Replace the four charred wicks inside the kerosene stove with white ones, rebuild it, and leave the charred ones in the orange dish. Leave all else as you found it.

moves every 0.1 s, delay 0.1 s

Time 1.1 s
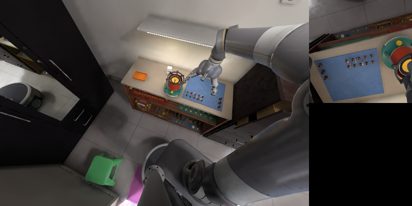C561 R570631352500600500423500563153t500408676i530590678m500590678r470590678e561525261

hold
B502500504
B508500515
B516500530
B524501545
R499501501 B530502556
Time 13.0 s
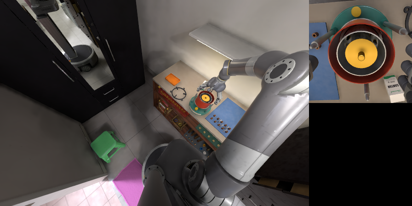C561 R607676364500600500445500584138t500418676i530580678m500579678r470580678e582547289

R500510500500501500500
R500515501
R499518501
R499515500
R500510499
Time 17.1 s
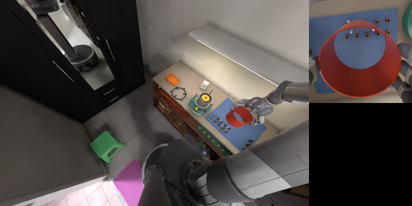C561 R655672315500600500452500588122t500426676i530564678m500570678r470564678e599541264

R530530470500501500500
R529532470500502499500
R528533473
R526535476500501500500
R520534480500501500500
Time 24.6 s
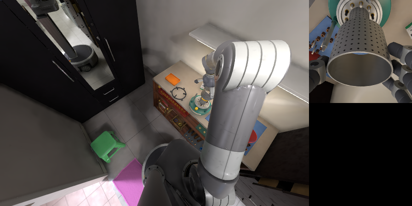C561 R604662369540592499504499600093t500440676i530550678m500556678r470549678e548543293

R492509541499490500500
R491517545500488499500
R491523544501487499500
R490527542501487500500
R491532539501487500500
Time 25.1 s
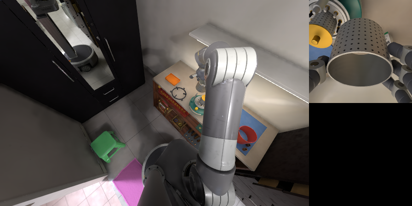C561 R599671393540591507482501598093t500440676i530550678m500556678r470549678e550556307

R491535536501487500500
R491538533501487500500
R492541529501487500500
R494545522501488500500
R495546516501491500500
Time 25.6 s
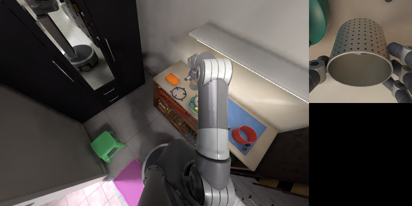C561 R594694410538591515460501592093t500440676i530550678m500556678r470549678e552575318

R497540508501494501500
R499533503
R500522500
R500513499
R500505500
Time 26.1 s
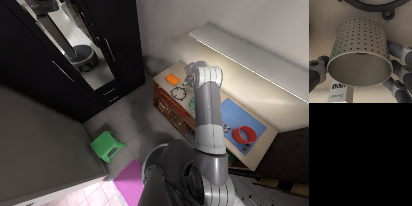C561 R594709412536592518455500589093t500440676i530550678m500556678r470549678e553586323

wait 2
R500501499t500506500i500497500m500494500r500498500
R500500499t500499500i500499500m500499500r500499500
Rt500499500i500502500m500502500r500502500
R500499499t500498500i500503500m500503500r500503500
Rt500497500i500505500m500504500r500505500
R500497500t500492500i500512500m500507500r500512500
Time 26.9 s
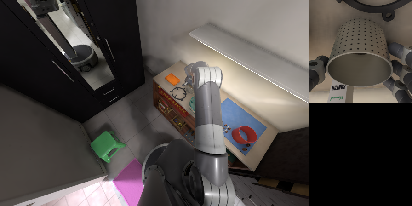C561 R594709412536592518455500589098t500438676i530553678m500559678r470551678e553585323

R500493500i500512500m500507500r500514500
R500487500t500496500m500504500
R500474500
R500463499
R502458493500503501500
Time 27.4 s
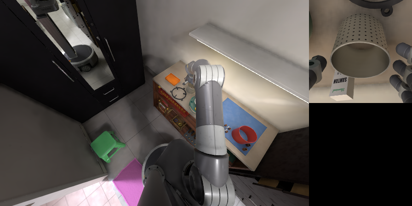C561 R594700412536591518455500589110t500432676i530565679m500565678r470565678e553578320

R505459485499507502500
R508462474498511504500
R509467465497513505500
R511472460497514505500
R512477457498514506500
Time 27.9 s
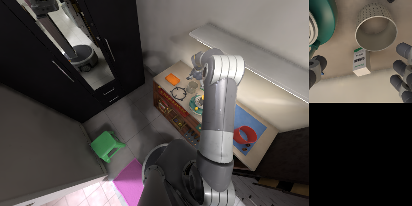C561 R597680399533594511471499596110t500432676i530565678m500565678r470566678e555560309

R512481454498514506500
R513484453498515506500
R512489453499515506500
R512493455499513505500
R510498463499510504500
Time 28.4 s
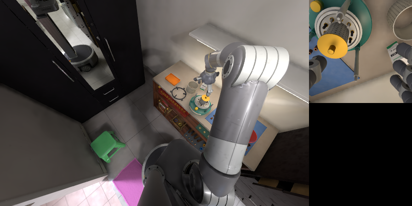C561 R603671373524597502497499600110t500432676i530565678m500565678r470566678e560545295

R508503473499506503500e502492491
R504508485e500499499
R501510495499501500500
R501507499
hold
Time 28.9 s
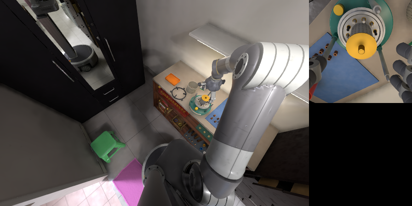C561 R606674363521598499505500600110t500432676i530565678m500565678r470566678e561544293

R500500500
hold
R500501500t500506500i500497500m500496500r500496500
R500505500t500514500i500489500m500489500r500489500
R500511500m500488500r500489500
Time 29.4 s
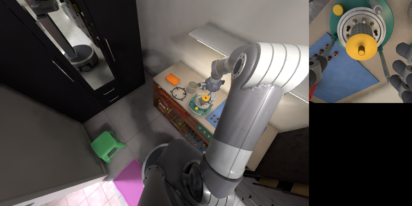C561 R606675364521598499505500600101t500437676i530561678m500561678r470561678e561544294

R500520501t500508500i500489500m500489500r500488500
R500527501t500504500i500496500m500495500r500495500
R500530500t500503500i500496500m500496500r500495500
R500528500t500496500r500498500
R500520500t500509499i500490499m500491499r500491499
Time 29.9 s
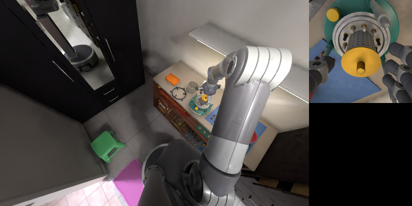C561 R606689364521598499505500600082t500445676i530551678m500550678r470550678e562551301

R500513500t500503500i500499500m500499500r500499500
R500506499t500514498i500494499m500494499r500494499
Rt500499500i500503500m500503500r500503500
Rt500498500m500503500
hold
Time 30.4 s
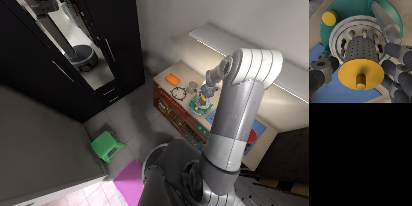C561 R606693364521598499505500600074t500451676i530548678m500547678r470548678e563553303

Rt500505500i500495500m500495500r500495500
Rt500512500i500488500m500488500r500488500
Rt500512500i500488500m500488500r500488500
Rt500512500i500488500m500488500r500488500
Rt500512500i500488500m500501500r500488500
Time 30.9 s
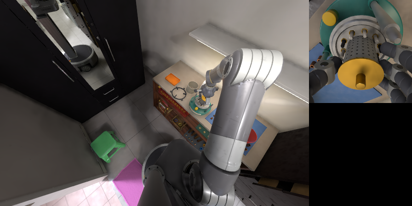C561 R606693364521598499505500600055t500460676i530536678m500538678r470536678e563553303

Rt500499500i500488500m500502500r500488500
Rt500501499i500501500m500496499r500501500
Rt500504499i500502500m500490499r500503500
Rt500510498i500501499r500502499
Rt500511498m500492499r500498499
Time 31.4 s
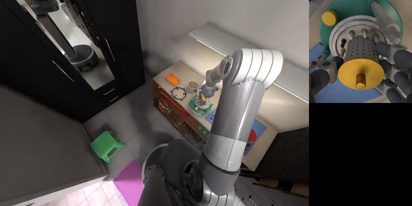C561 R606693364521598499505500600053t500462676i530530678m500539678r470531678e563553303

R500499500t500512497i500497499m500490498r500497499
R500493500i500497499m500488498
R501485500t500510498r500498500
R503479499m500486498
R507477498500499500500
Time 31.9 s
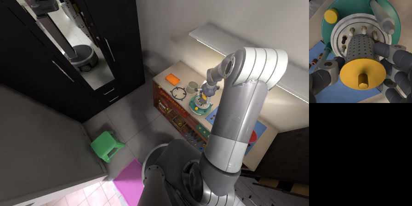C561 R606687364521598499505500600053t500464676i530528677m500540679r470528677e563550300

R520481496500497500500
R533488493500495500500
R541499489500493501500
R545508486500492501500
R546515484500491500500
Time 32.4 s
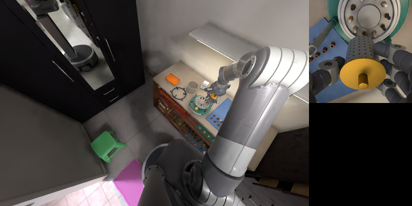C561 R625683359520598501494500600053t500464676i530528677m500540679r470528677e574549295

R543519483500491499500
R541523483500491499500
R537527484500492500500
R534532486500492500500
R528535488501492500500
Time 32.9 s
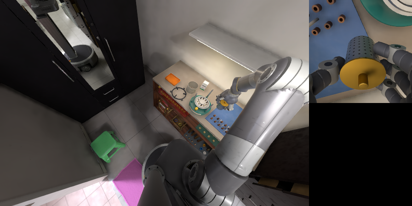C561 R647698350520598504478501597053t500464676i530528677m500540679r470528677e591557295

R517533492501495500500
R507527497
R502519499
R501511499500500499500
R500504499
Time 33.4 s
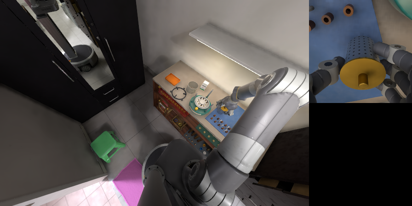C561 R652711348520598505473500596052t500464676i530528677m500540679r470528677e598566297

hold
hold
Rt500506500i500503501m500489499r500504501
Rt500492505i500524506m500504503r500520504
Rt500467506i500563500m500524504r500558502
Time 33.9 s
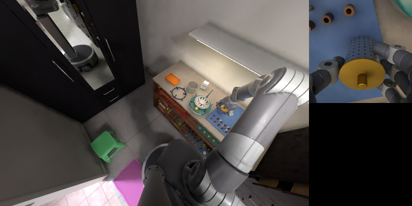C561 R652711348520598506473500596055t500463677i530534679m500540680r470534679e598566297

Rt500453502i500579487m500545500r500575490
Rt500456496i500561481m500539497r500566480
Rm500523496r500541478
Rt500486496i500515489m500512497r500521485
Rt500492498i500512490r500511491
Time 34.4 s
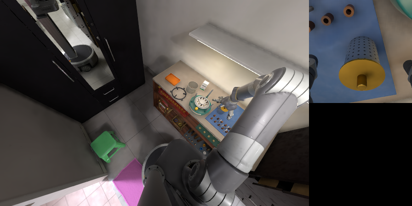C561 R652711348520598506473500596151t500413678i530616664m500587679r470620661e598566298

Rt500496499r500505496
R500497500t500506499i500505496m500492500
R500491500t500510499m500488500
R500481500t500509498m500490499
R500472500t500508499m500491499
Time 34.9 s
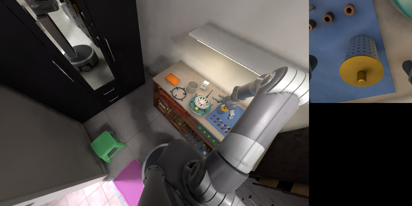C561 R652707348520598506473500596137t500419676i530625657m500579679r470625657e597563296

R499464500t500507499m500490499
R499458501500501500500t500507500m500489500
R495457503500504499500t500507500m500488500
R488460507500509498500t500507500m500487500
R480465512500513498500t500507500m500488500
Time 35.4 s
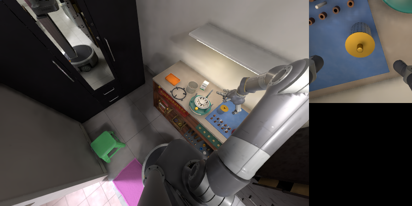C561 R649685350522597505480500598110t500429676i530625657m500561678r470625657e588550290

R475470515500515497500t500508500m500488500
R472475517500515496500t500508500m500488500
R468479519499515496500t500509500m500488500
R466482521499516497500t500510500m500488500
R466486521499516497500t500510500m500488500
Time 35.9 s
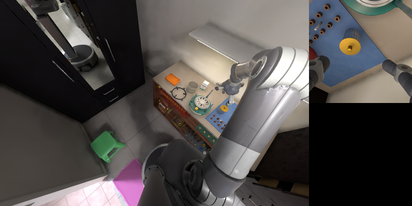C561 R633671359529596498510500600080t500440676i530625657m500543678r470625657e570546294

R466489521499515496500t500510500m500488500
R465492522499515496500t500509500m500488500
R466495520499513497500t500511500m500488500
R470500518499511498500t500512500m500488500
R478503513499508498500t500512500m500488500
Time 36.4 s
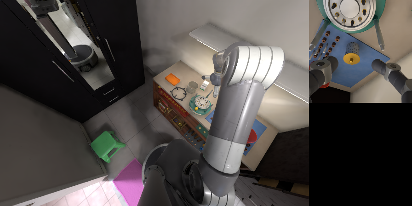C561 R614667370532594488536499593047t500455676i530625657m500525678r470625657e557551302

R486507508499504499500t500512500m500495500
R493506504t500513500m500495500
R498503501500500500500t500513500m500498500
Rt500513500m500498500
Rt500503499m500498499
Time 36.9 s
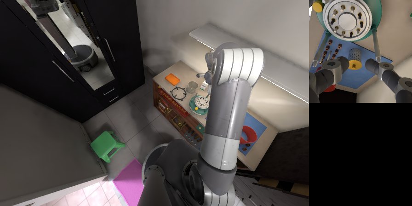C561 R610669372533593486540500592022t500473676i530625657m500517678r470625657e554554304

Rt500507497i500498502m500488495r500498502
Rt500505500i500499500m500499500r500500499
R501502500t500504500m500503501
R501509500t500503501i500501498r500501499
R500518500t500504499i500503497m500495498r500502498
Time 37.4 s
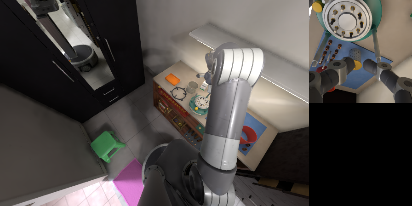C561 R610671373533593486540500592014t500479676i530620661m500516677r470621660e555554305

R500528500t500510496i500501499m500483493r500499500
R500536501t500501500i500505495m500499500r500503497e499518515
R500542501i500503497m500508503r500503497e499522516
R500541500i500507494r500507494
R500535499
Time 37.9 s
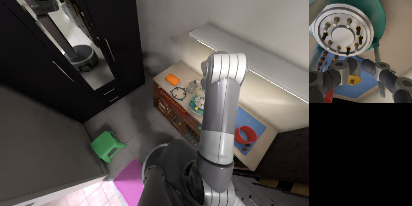C561 R610691373533593485540500592010t500482675i530619662m500515677r470619662e555565312

R500525500i500505496r500505496
R500516500i500503497r500503497
R500509500i500501499
hold
hold
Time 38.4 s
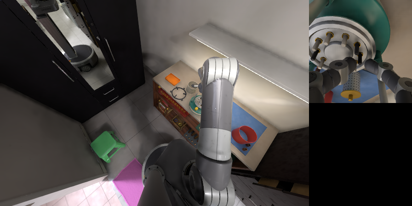C561 R610700373533593486540500592012t500481675i530625657m500517678r470624657e555570316

hold
Rt500504500m500496500
hold
Rm500495500
Rt500504500m500495500
Rt500499500m500495500
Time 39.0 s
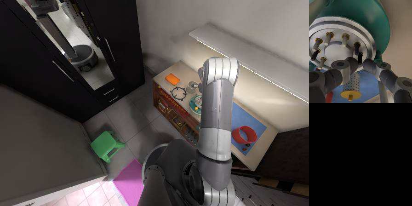C561 R610699373533593486540500592005t500484675i530625657m500513678r470625657e555570315

Rt500501500m500497499
Rt500508497i500496503m500487494r500495504
Rt500516493i500493506m500478488r500493506
Rt500518491i500493506m500474485r500493506
R500499500i500492506m500475486r500492506
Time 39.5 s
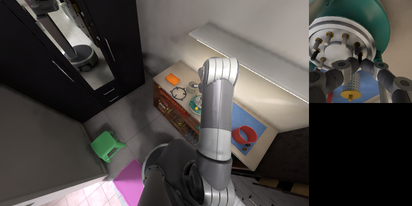C561 R610699373533593486540500592000t500486675i530619662m500509677r470619662e555570315

R500497500t500517492i500492506m500474487r500492506
R500495500i500492506r500492505
R500495500i500492505r500492505
R498499500t500513494i500492505m500481490r500492505
Rt500512495i500494504m500482491r500492505
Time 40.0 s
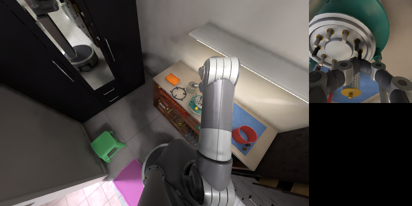C561 R610698373533593486540500592000t500489674i530606671m500505676r470607670e555569315

Ri500493504r500492505
Rt500510496i500497502m500485493r500494503
R500500500t500506498i500498501m500491496r500495502
R500498499i500498501m500491496
R500496499t500503499i500501499m500496498r500501500
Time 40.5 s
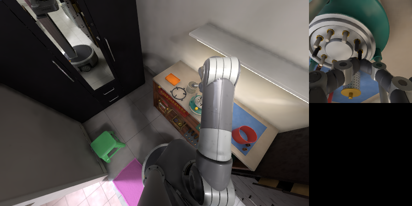C561 R610697373533593486540500592000t500488675i530601674m500506677r470597675e555568315

R500495500i500503498r500506497
R500495500t500505498i500504497m500494497r500507496
R500496500i500504497m500492497r500506496
R501496500t500506498i500503498m500491496r500505497
R501496500t500507498i500503498m500490496
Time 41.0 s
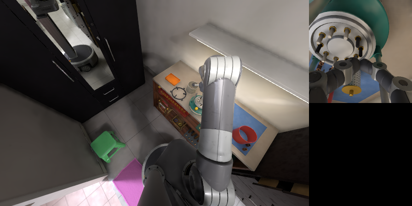C561 R610695373533593486540500592000t500488675i530605671m500507677r470605671e555567314

R500496500t500507497m500489495r500503499
R500496500t500503499i500492504m500496498r500492504
R500496500t500501499i500496502m500498499r500495503
R500496500i500501500m500498499r500500499
R500495500t500501499i500506497m500498499r500506497
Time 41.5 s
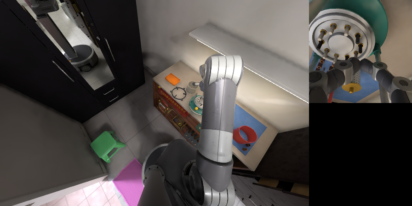C561 R610693373533593486540500592000t500488675i530603672m500508677r470602672e555566313

R500495500i500506497r500506497
R500496500r500504498
R500496500t500501500i500503498r500502499
R500494500r500502499
R500491500
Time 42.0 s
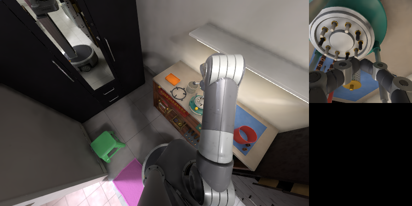C561 R610690373533593486540500592000t500487675i530609668m500508677r470610669e555564312

R500492500
R500496500t500502499
Rm500497499
hold
Rt500502500
R498499502500501500500r500500499
R493498508500501501500
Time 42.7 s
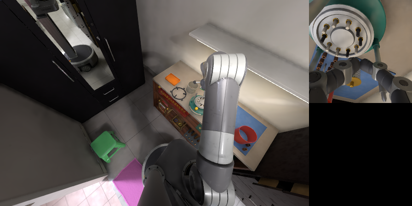C561 R610688373533593486540500592000t500488675i530610668m500508677r470610668e555563312

R485497516501503503500
R477495525503507506500t500502499r500501500
R472494531505510509500
R471495534506512510500
R470496535507513511500
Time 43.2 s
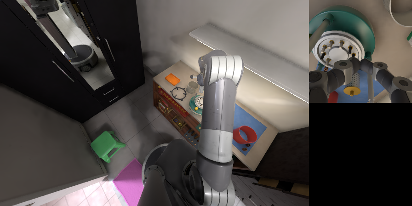C561 R598685385521597488551500586000t500488675i530610668m500508677r470611668e556568315

R469497535508513511500
R467497535509513511500
R468499535509513510500
R468501535510513510500
R468504535511514509500
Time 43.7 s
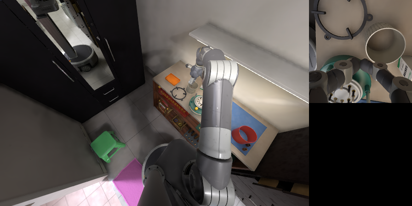C561 R580684405500600499571500571000t500488675i530610668m500508677r470611668e558576318

R468506534511514509500
R468509534512513508500
R469513533512513507500
R470517531512513507500
R473525528512513506500
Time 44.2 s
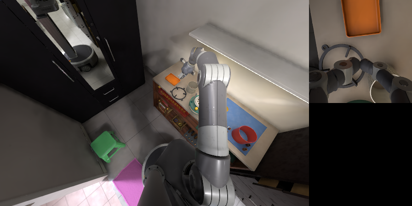C561 R562689425488597521586500550000t500488675i530610668m500508677r470611668e555582322

R477535524512512505500
R483541517510510504500
R492541509506506502500
R498535503503502501500
R500524500
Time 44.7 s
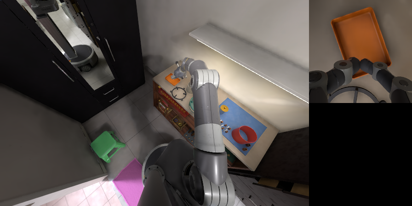C561 R552709435486592537594500535000t500488675i530610668m500508677r470611668e554595325

R501513500
hold
hold
hold
hold
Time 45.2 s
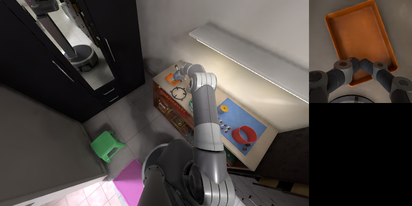C561 R552714435486591538594500535000t500488675i530610668m500508677r470611668e554597326

R500492499i500501499r500501499
R501484497t500498500i500506496m500502500r500506496
R506473491500499499500t500494500i500512491m500507500r500512491
R511468484498498499500t500493501i500512491m500508501r500512490
R515464477496496499500i500509493m500507501
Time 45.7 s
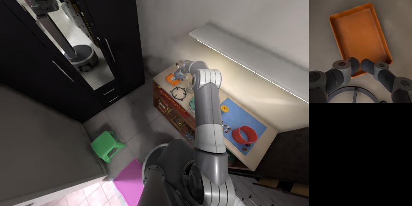C561 R555703431486592537593500536007t500484676i530620661m500513678r470621660e555586323

R518464471495494498500t500497500
R521466467494493498500r500505496
R522468465494493498500r500503497
R522471464494493498500r500503497
R523472463493493497500
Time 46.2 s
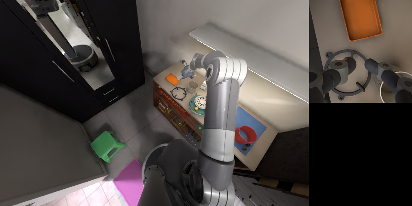C561 R566685413486595528588499548013t500481676i530625657m500517678r470624658e561565312

R524474463493493497500
R525476462494493497500
R525479460494493497500
R525481460494493497500
R525484459494493497500
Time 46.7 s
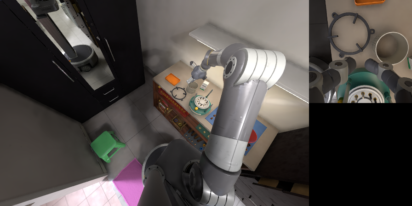C561 R579672391489598517581499559013t500481676i530625657m500517678r470625657e564551300

R527487458494493496500
R527491457494493496500
R527497457494493496500
R527506458494492496500
R525514460494493496500
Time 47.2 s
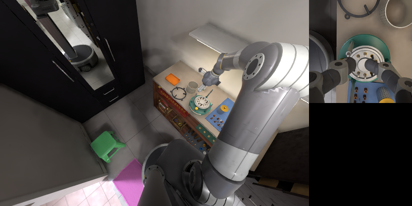C561 R594669368495600507572499570013t500481676i530625657m500517678r470625657e567542290

R520526466495494496500
R516537474496494496500
R510544484497496497500
R505545493498498498500e505520522
R502539497e504520520
